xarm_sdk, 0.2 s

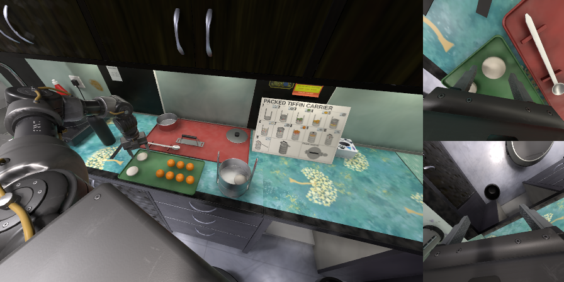R 355 -524 327, 0 0 -100, 0 100 0, 110. L 372 656 46, 0 0 -100, 86 -51 0, 70. Base. Head 33 44. Camera 119 44 663, 61 39 -69, 54 -84 0
right.set_servo_cartesian([355.0, -523.8, 327.4, 180.0, 0.0, 180.0])
right.set_gripper_position(850)
left.set_servo_cartesian([371.6, 656.4, 46.0, -179.9, 0.1, 59.4])
left.set_gripper_position(543)
base.move(0.0, 0.0, 0.0)
head.move(32.7, 44.0)

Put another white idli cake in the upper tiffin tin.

right.set_servo_cartesian([355.3, -523.6, 327.4, 180.0, 0.0, 180.0])
left.set_servo_cartesian([371.7, 656.4, 23.9, -180.0, 0.0, 59.3])
